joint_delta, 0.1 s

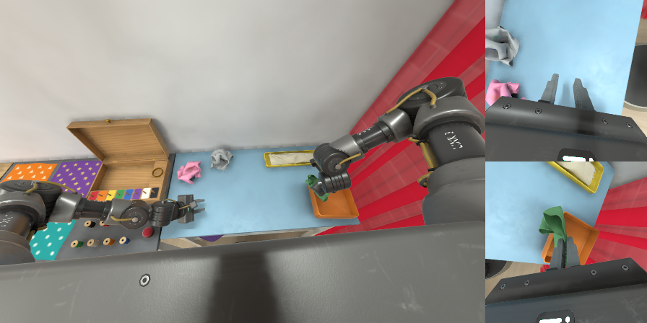R joints 86 36 -138 126 -71 -52 150, 393 -376 195, 34 -31 -89, 50 -74 45, 5. L joints 53 44 -123 109 9 -30 17, 378 166 87, 36 -50 -79, -91 1 -42, 30. Torso joints 916. Base. Head -5 57. Camera 120 -6 839, 54 -5 -84, -9 -100 0

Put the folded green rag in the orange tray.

R487530529491467519525501 B500500500 E501500
